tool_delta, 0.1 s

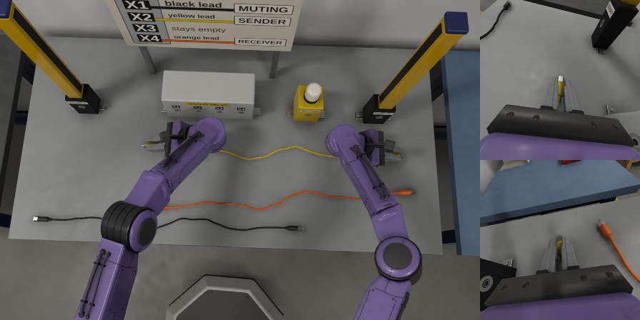R 443 1182 307, 84 54 -3, -3 0 -100, 12. L -240 1183 335, -82 57 4, 4 -1 100, 12. Base. Camera 1217, 1 97 24, 100 -1 0

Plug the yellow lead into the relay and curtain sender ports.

R533501451508500495488 L551499477493500506488 B500500500
